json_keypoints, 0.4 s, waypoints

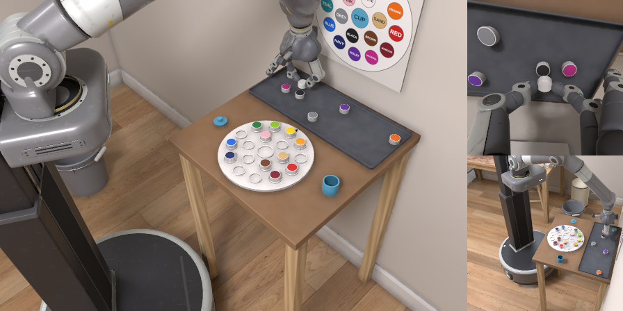R 688 256 860, 10 9 -99, -56 83 2, 22, tips 0 -25 175, 30 104 172, 0 21 177, -30 102 173. Base. Camera 313 -786 1687, 10 69 -72, 98 -21 -7
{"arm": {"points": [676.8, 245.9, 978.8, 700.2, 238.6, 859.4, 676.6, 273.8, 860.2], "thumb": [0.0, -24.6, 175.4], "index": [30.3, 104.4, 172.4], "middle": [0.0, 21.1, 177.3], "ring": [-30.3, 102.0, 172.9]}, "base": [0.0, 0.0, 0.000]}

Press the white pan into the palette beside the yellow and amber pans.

{"arm": {"points": [630.3, 166.5, 984.3, 648.9, 164.9, 865.0, 634.1, 188.2, 865.5], "thumb": [0.0, -16.7, 173.0], "index": [30.3, 101.0, 173.8], "middle": [0.0, 10.1, 173.3], "ring": [-30.3, 95.2, 176.0]}, "base": [0.1, 0.0, 0.000]}
